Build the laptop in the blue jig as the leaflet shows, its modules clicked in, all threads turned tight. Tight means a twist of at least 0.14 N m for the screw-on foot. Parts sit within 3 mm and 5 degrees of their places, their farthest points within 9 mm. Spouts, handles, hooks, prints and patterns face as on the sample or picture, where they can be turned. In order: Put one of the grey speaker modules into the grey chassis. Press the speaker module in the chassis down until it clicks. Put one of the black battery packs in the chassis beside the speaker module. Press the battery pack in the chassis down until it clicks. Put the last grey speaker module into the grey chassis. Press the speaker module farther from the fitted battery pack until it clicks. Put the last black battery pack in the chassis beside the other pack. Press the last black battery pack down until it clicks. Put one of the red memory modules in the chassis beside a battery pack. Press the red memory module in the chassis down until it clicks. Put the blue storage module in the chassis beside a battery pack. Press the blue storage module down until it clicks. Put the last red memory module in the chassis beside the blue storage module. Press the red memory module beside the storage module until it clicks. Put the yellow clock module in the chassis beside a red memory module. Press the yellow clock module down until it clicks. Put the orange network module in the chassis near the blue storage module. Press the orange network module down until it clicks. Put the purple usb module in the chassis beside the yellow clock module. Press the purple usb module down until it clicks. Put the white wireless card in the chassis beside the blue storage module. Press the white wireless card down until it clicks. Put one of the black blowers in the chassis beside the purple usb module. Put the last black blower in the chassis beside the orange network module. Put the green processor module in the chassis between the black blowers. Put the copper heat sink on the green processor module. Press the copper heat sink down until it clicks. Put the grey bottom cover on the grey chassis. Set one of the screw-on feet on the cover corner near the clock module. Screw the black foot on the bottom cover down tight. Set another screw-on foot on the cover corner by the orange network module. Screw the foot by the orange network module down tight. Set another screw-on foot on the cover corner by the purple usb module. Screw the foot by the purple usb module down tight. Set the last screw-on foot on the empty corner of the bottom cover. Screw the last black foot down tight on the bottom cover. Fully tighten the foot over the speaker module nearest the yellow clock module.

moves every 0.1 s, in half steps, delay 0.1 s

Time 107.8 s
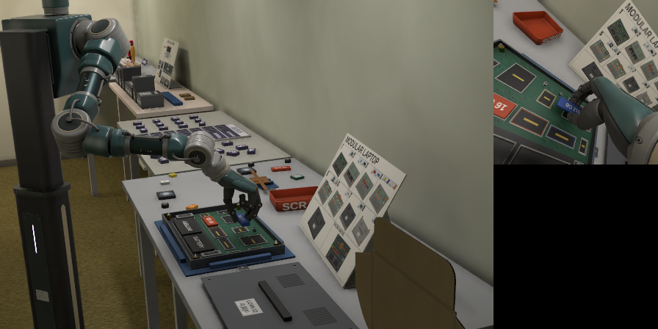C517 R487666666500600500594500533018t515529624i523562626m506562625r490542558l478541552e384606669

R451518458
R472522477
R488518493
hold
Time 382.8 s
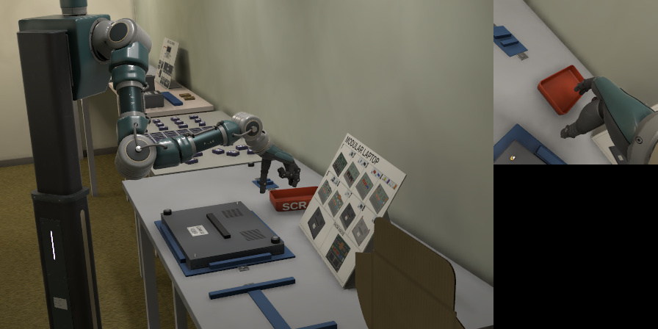C517 R516664733501600500583499557087t515495625i524598625m506598625r490541566l478539560e428626676

R506500620500466500500
R506500620500466500500
R506498620500466500500
R504498622502466501500
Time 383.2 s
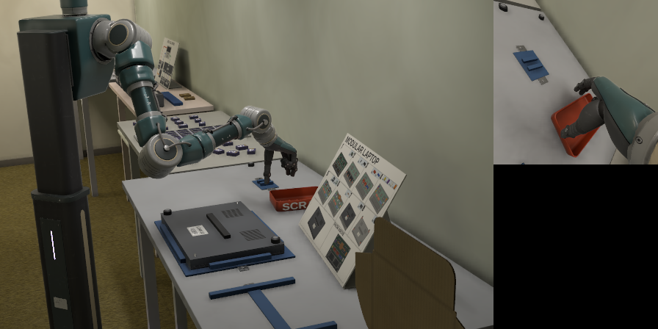C517 R517665757500600500567500574087t515495625i524598625m506598625r490541566l478539560e443628684

R504498622502472501500
R504498622502482501500e556510584
R503498621500492500500e543514594
R503498621e535512597
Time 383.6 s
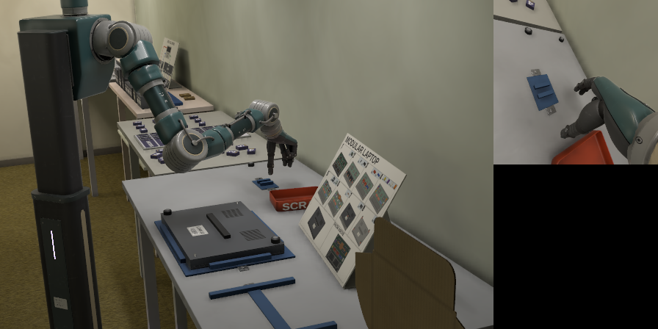C517 R518665781499600499553501585087t515495625i524598625m506598625r490541566l478539560e455629700

R503500618501498498500e531508599
R503498618
R503498618
R503498618
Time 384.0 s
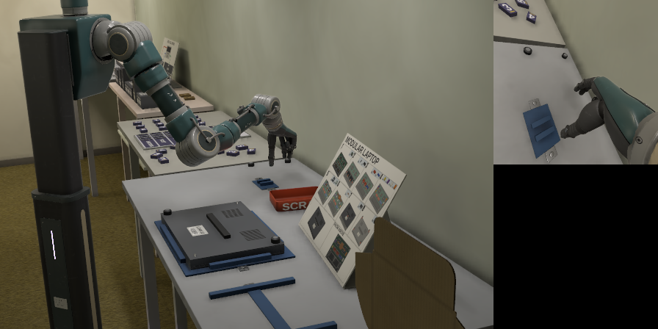C517 R519665805500600499553501585087t515495625i524598625m506598625r490541566l478539560e460630721

R501498619
R501498619
R503500618
R502506615
